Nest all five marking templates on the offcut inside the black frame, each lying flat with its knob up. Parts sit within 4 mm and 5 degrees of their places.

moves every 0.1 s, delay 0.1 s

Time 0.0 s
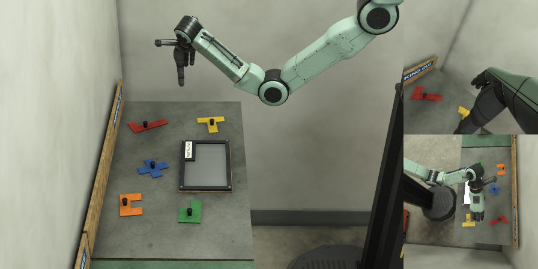C535 R483771735497600503499497600115t519487648i527625649m505626650r484626645e561761690

hold
Rm500498500
Ri497500500m500477498r500488501
Ri495500500m501448482r500451492
Ri493500499m502436455r502430465
Rm502455450r503441438
Rm502481465r503473446
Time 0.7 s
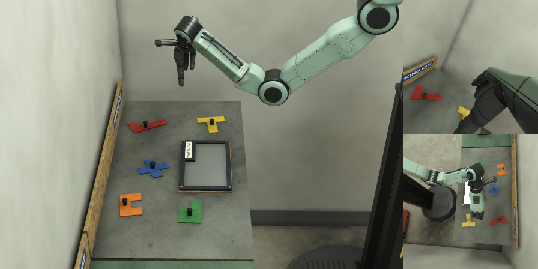C535 R483771735497600503499497600091t519487648i522623649m506572629r483575635e561761690

Rr501495471
Rm500498492r500500491
Ri500501500m500500494
R498502501500499501500t500503501i500497500m500500496r500500499
R496504501500497502500t500507501i500493500
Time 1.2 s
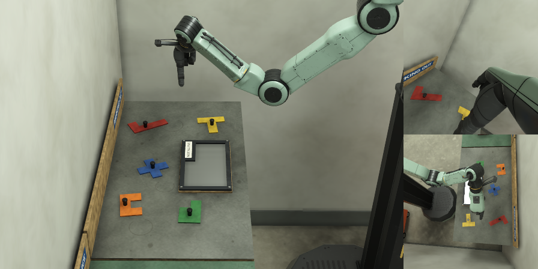C535 R483771735497600503499497600080t520487647i520621650m508552591r487548580e561761690

R493508503500495504500t500510501i500491500
R489512505499492507500t500511500i500491500
R486517506499490509500t500510500i500490500
R483520507498488510500t500510500i500490500
R480521508497487511500t500510500i500489500
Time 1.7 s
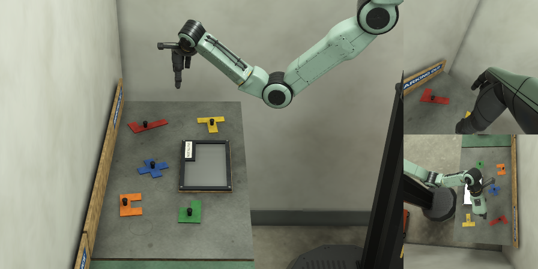C535 R478777737488599501487498599060t520501649i520607650m508552590r486548580e565765691

R479522509497486512500t500511500i500489500
R479524509497485512500t500511500i500489500
R479524510496486512500t500510500i500490500
R479523510495486512500t500510500i500490500
R478524510494485512500t500510500
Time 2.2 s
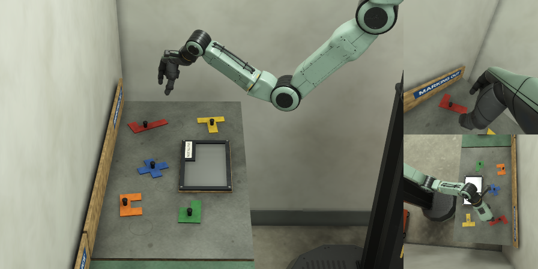C535 R465789741470595489462499592035t520517649i520590650m508552589r486548580e573770696

R478525510494485511500t500510500i500495500
R478524510493486511500t500499500i500498500
R479526509493487510500t500502499i500493499m500500498r500501498
R482529509494489509500t500501500i500498500m500500501r500501500
R486532508495491507500t500505500i500499500m500500501r500500501
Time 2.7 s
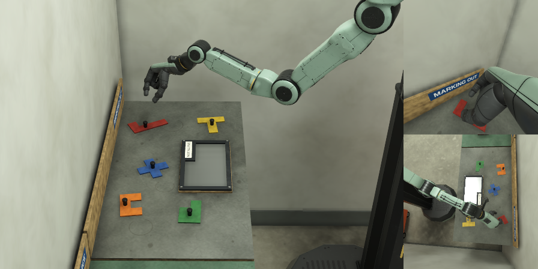C535 R452802745459585467438500579022t520525649i520582650m508552589r486548579e574768705

R490534506496494505500t500504500
R494533503497496503500t500501500i500498500
R497528502t500504499i501494499m500500498r500500498
R498522501500500501500t500502500i500499500m500501500r500500499
R500516500i500502500
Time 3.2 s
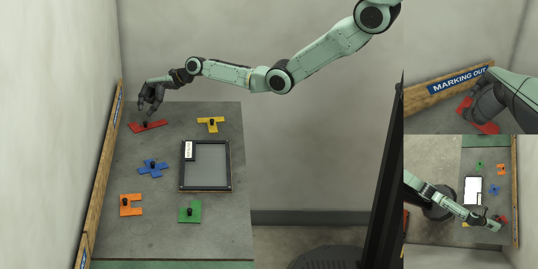C535 R447819747457579457430501571016t520531648i521579650m508552589r486548580e570763712

R500510500m500500501r500500501
R500505500
hold
hold
hold
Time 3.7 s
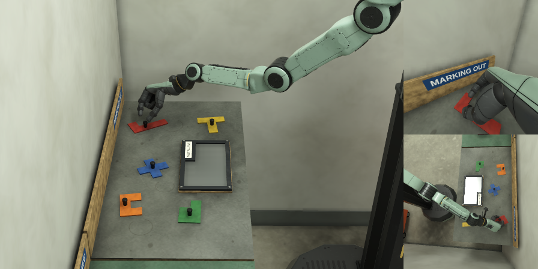C535 R447824747456579457430500571015t520532649i521580650m508553590r486548580e569761712

R500506500
R500512500
R500514500
R500514500t500502500i500499500
R500511500t500505500i500496500
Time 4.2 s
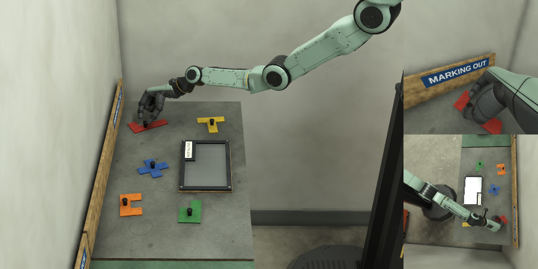C535 R447828747456579457430500571015t520532649i521580650m508553590r486548580e567760713

R500507500
Rt500504500i500496500
Rt499504500i500496500
R500500500t499504500i500496500
Rt499504500i500496500
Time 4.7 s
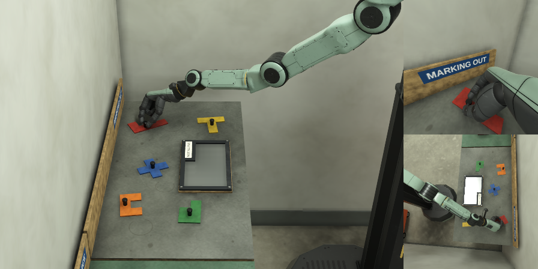C535 R447832747456579457430500571007t520538649i521575650m508552589r486548580e566758714

Rt500499500i500499500
Rt501503499i501496499m500500499r500500499
Rt501507498i501493498m500500496r500500496
Rt501509497i501492497
R500497500t501510498i501492498m500500496r500500496
R500494500m500500496r500500497
